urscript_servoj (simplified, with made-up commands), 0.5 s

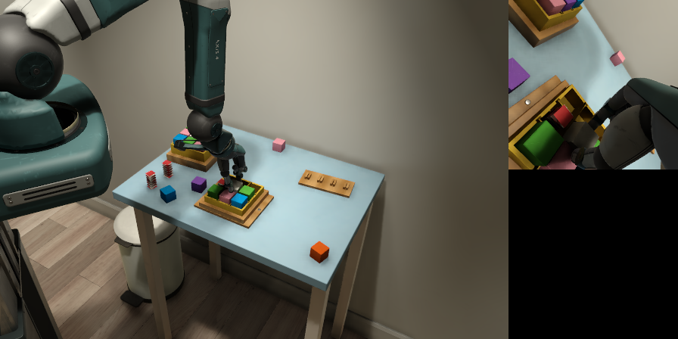R joints -23 63 121 -37 -19, 451 167 65, 4 -20 -98, 79 61 -10, 16, tips 15 24 125, 15 66 126, 7 43 70. Torso joints 816. Base. Camera 103 -634 743, 36 72 -59, 90 -44 2
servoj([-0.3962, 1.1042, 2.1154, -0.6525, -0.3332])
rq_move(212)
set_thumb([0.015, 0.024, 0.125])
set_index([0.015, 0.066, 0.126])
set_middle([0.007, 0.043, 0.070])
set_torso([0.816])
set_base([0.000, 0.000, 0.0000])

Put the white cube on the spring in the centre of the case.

servoj([-0.3984, 1.1047, 2.1130, -0.6507, -0.3313])
rq_move(198)
set_thumb([0.015, 0.021, 0.125])
set_index([0.015, 0.070, 0.126])
set_base([0.000, 0.000, -0.0002])
